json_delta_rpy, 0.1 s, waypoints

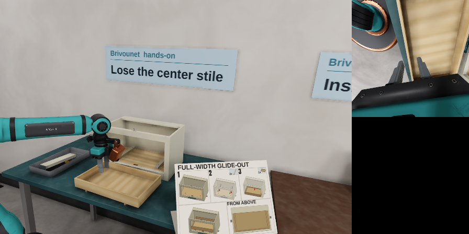R 287 -250 161, 3 -4 -100, 99 -15 3, 35. Base. Camera -608 -729 687, 96 15 -26, 16 -99 4

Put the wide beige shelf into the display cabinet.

{"arm": {"position": {"x": -10.9, "y": -4.5, "z": -30.1}, "rotation": {"roll": 2.0, "pitch": 1.7, "yaw": -4.3}}, "base": {"forward": 0.0, "left": 0.6, "turn_left": 0.0}}
